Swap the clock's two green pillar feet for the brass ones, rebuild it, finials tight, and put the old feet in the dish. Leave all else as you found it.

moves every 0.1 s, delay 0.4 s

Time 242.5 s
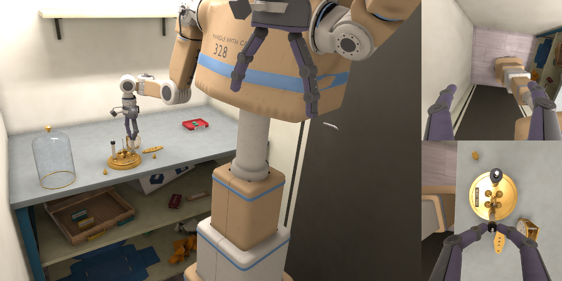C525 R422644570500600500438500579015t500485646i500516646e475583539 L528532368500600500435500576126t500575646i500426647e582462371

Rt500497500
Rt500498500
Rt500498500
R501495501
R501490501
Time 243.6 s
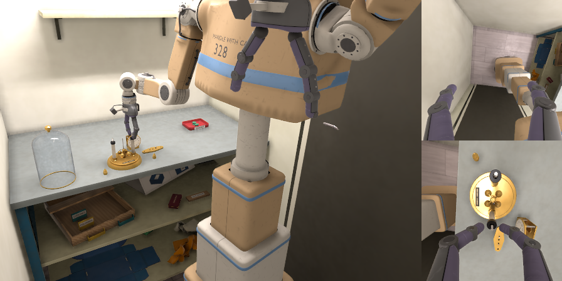C525 R422640570500600500438500579027t500478646i500521647e471583533 L528532368500600500435500576126t500575646i500426647e582462371

hold
hold
hold
Rt500497501i500503501
Rt500485504i500515504
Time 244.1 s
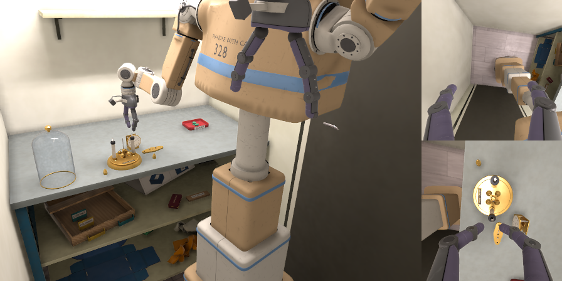C525 R422632570500600500438500579027t500478646i500521647e467581529 L528532368500600500436500576126t500575646i500426647e582462371

Rt500466504i500534504
Rt500460500i500544499
Rt500467496i500537495
Rt500479495i500522495
hold
Rt500496499
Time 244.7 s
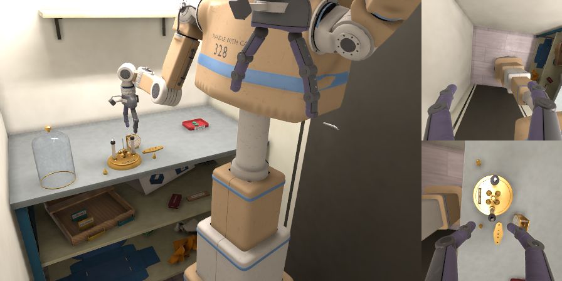C525 R422633570500600500438500579089t500446651i500552651e467581529 L528532368500600500435500576126t500575646i500426647e582462371

hold
hold
R505498506t500512500i500488500
R510499512t500513500
R518508522t500511500i500489500e505501512
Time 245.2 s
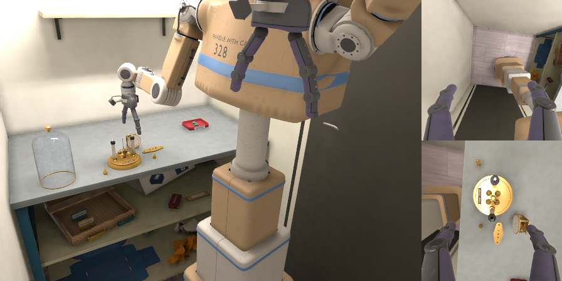C525 R422633570500600500438500579126t500425646i500573647e467581529 L528532368500600500436500576126t500575646i500426647e582462371

R525518529500501500500t500507500i500489500e514503522
R527526533t500506500i500489500e524505530
R527530533500501500500t500505500i500489500e531504535
R524536529t500506500i500489499e537501539
R520539523500501501500t500507500i500489495e537496539
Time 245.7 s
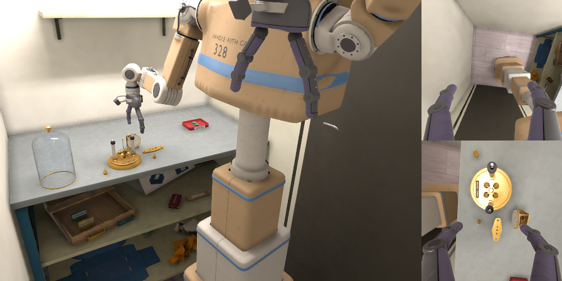C525 R428636578500600500439500579102t500440646i500559647e469582535 L528532368500600500436500576126t500575646i500426647e582461371

R516544517t500508500i500488490
R512545513501501501500t500508499i500489487
R507536507t500508495i500496493
R503524503t500508493i500498495
R501511500t500508490
